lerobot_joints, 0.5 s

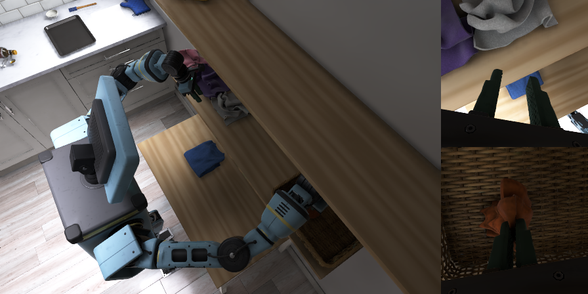R joints 112 40 -82 51 77 -99 0, 603 -441 1237, 22 -14 -97, 14 -98 17, 5. L joints 102 42 -61 96 89 -98 17, 506 198 1264, 33 -25 -91, -61 -79 -1, 31. Torso joints 517. Base. Camera 158 -553 2236, 26 43 -87, 85 -53 -1
{"right_j1.pos": 112.2, "right_j2.pos": 39.9, "right_j3.pos": -81.9, "right_j4.pos": 51.2, "right_j5.pos": 77.5, "right_j6.pos": -99.4, "right_j7.pos": 0.0, "right_grip.pos": 5, "left_j1.pos": 101.7, "left_j2.pos": 41.5, "left_j3.pos": -61.0, "left_j4.pos": 95.9, "left_j5.pos": 88.7, "left_j6.pos": -97.7, "left_j7.pos": 16.7, "left_grip.pos": 28, "t1.pos": 516.5, "forward.pos": 0.0, "left.pos": 0.0, "turn_left.pos": 0.0}

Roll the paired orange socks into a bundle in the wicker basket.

{"right_j1.pos": 112.3, "right_j2.pos": 41.0, "right_j3.pos": -84.0, "right_j4.pos": 57.0, "right_j5.pos": 80.1, "right_j6.pos": -99.6, "right_j7.pos": 2.7, "right_grip.pos": 3, "left_j1.pos": 101.8, "left_j2.pos": 41.5, "left_j3.pos": -60.9, "left_j4.pos": 96.0, "left_j5.pos": 88.7, "left_j6.pos": -97.8, "left_j7.pos": 16.8, "left_grip.pos": 28, "t1.pos": 516.1, "forward.pos": -0.1, "left.pos": -0.1, "turn_left.pos": 0.0}
